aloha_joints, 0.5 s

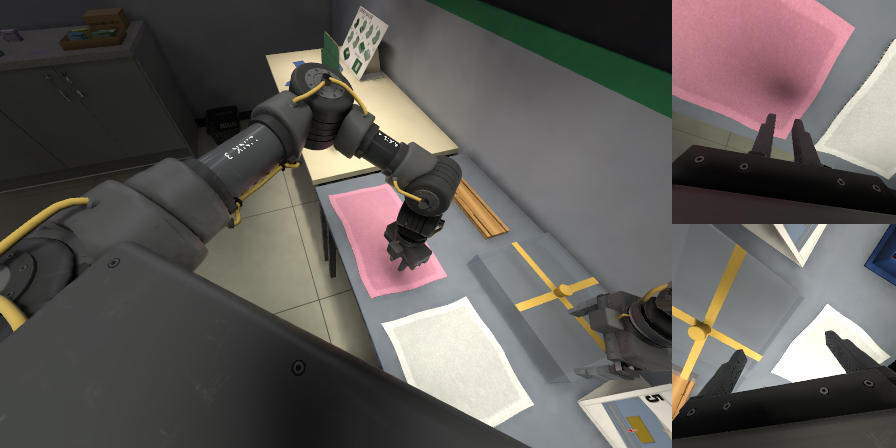R joints 104 58 -118 126 -73 -3 66, 401 -373 165, 0 0 -100, -100 0 0, 110. L joints 91 -2 -112 95 -68 -1 151, 451 2 103, 0 0 -100, -58 -81 0, 24. Torso joints 796. Base. Head 25 54. Camera 117 31 682, 53 25 -81, 42 -91 0
[1.590, -0.032, -1.956, 1.663, -1.181, -0.017, 2.635, 0.22, 1.816, 1.016, -2.058, 2.206, -1.268, -0.057, 1.148, 1.00, 0.796, 0.000, 0.000, 0.000, 0.436, 0.946]

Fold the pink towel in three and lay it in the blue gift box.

[1.589, -0.035, -1.956, 1.658, -1.181, -0.015, 2.633, 0.22, 1.816, 1.018, -2.059, 2.203, -1.268, -0.057, 1.143, 1.00, 0.796, 0.000, 0.000, 0.022, 0.435, 0.946]
